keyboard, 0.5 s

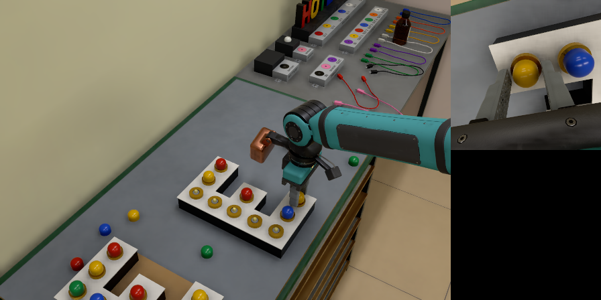R 165 853 804, -1 100 0, -55 0 -84, 37. Camera 927, -1 66 75, 100 2 0

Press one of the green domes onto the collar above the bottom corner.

> d4 r37 w5
